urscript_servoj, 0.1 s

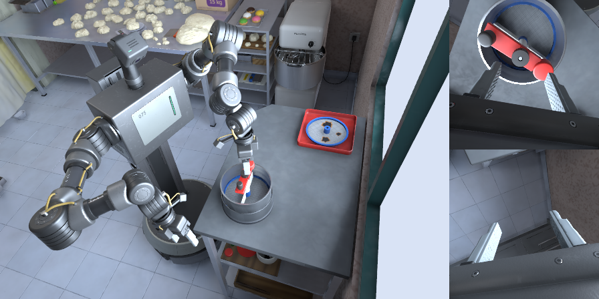R joints 103 47 -92 120 -83 -5 -125, 525 -280 124, 32 7 -94, 90 30 33, 75. L joints 135 -3 -131 84 -49 48 -138, 549 37 235, 2 -1 -100, -68 73 -2, 68. Torso joints 671. Camera 1002 -468 1066, -50 45 -74, 76 64 -11
servoj([1.8018, 0.8177, -1.5990, 2.0953, -1.4484, -0.0839, -2.1787]) # right
rq_move(81) # right
servoj([2.3593, -0.0606, -2.2870, 1.4714, -0.8621, 0.8356, -2.4043]) # left
rq_move(98) # left
set_torso([0.671])

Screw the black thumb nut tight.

servoj([1.8023, 0.8155, -1.5991, 2.0955, -1.4495, -0.0841, -2.1764]) # right
servoj([2.4015, 0.0644, -2.2698, 1.6016, -0.8810, 0.7341, -2.3204]) # left
rq_move(81) # left
